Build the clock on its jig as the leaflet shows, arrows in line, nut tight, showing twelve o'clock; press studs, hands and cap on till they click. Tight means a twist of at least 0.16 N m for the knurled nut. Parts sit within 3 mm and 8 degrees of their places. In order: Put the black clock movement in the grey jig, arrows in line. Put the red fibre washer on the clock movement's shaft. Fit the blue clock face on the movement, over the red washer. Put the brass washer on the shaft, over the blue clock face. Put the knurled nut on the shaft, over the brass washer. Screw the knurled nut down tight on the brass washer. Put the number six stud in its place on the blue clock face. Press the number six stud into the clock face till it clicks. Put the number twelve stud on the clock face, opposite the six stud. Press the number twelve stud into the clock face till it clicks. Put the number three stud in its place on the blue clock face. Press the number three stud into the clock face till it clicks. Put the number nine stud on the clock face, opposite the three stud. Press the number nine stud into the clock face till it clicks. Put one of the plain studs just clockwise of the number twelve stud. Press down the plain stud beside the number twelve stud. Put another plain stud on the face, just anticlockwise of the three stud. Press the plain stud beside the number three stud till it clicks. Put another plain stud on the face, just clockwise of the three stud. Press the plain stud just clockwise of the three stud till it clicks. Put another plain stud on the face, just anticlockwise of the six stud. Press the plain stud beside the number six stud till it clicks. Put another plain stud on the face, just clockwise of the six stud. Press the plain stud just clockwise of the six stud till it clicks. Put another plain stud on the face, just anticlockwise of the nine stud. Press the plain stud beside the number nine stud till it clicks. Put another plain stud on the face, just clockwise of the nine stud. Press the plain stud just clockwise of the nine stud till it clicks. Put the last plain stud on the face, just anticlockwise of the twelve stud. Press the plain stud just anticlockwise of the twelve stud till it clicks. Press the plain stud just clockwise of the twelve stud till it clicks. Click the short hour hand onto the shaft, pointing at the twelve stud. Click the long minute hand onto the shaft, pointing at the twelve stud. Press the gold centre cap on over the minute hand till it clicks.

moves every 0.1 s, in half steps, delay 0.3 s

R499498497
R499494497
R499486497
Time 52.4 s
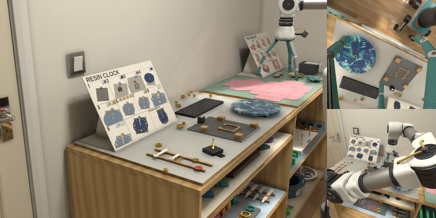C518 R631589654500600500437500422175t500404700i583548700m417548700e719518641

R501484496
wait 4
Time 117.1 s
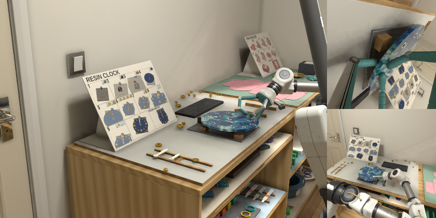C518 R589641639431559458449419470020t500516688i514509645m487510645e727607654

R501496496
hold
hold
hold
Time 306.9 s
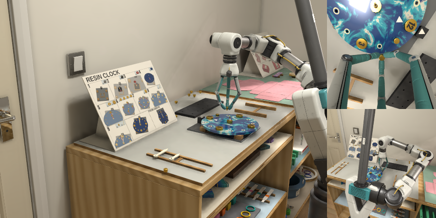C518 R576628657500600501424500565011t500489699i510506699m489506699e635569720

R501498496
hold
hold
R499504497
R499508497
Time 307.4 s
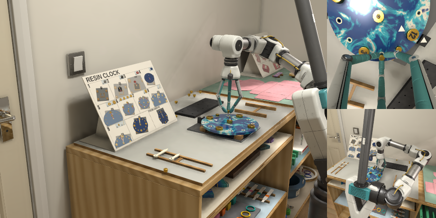C518 R576630653500600500424500564011t500489699i510506699m489506699e633570719

R499512497e504506505
R499512497
R499510497
R499510497
hold
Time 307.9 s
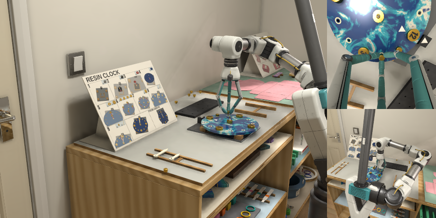C518 R576631653500600500424500564011t500489699i510506699m489506699e633570719

Ri487494495m515492494
hold
hold
hold
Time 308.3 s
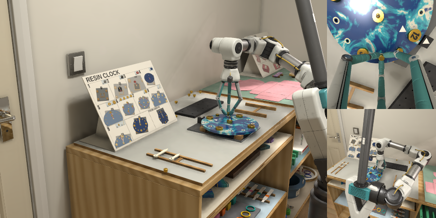C518 R576633653500600500424500564011t500489699i510506699m489506699e633570719

Rt500508498i490495497m511494496
Rt500503499i497498499m504498499
Rt500499500i501500500m499500500
Rt500499500i501501500m499501500
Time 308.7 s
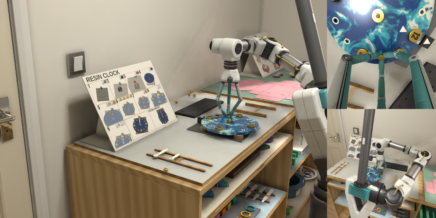C518 R576633653500600500424500564011t500489699i510506699m489506699e633571719

Rt500498500i501501500m498501500
Rt500498500i502501500m498501500
Rt500494500i504503500m496502500
Rt500495500i503502500
hold
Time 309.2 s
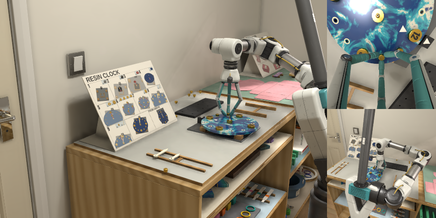C518 R576633653500600500424500564015t500487700i512507699m488507700e633571719

Ri501500500
hold
R502496497
R501494498
R498482499
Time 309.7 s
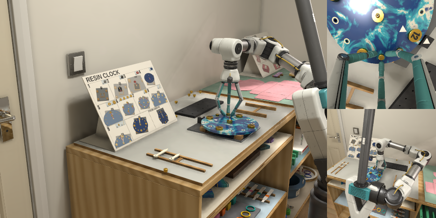C518 R576633653500600500424500564025t500481700i516509699m484509700e633571719

R494472501
R487478508
R480494515
R481510514
R489516509
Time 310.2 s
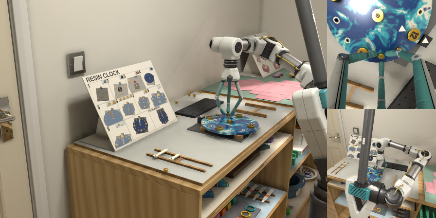C518 R576631654500600500424500565025t500481700i516509699m484509700e633570719

R497516501
R498520499
R497520501
R497516501
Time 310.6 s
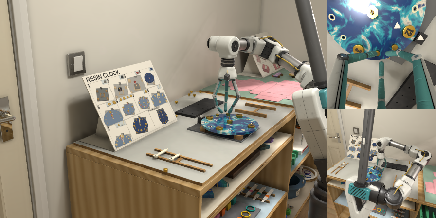C518 R573631656501600500424501564025t500480700i516509699m484509700e633571719

R497504501t500501501
R498486499
R510462490e512474496
R522444479502500504500
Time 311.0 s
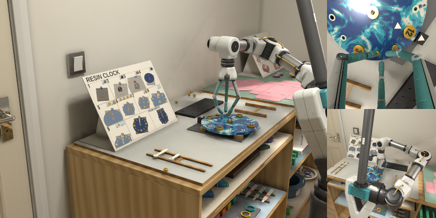C518 R573632655501600499424501564025t500481699i516509699m484509700e633572720

R523446477
R516468484
Rt500499500
hold
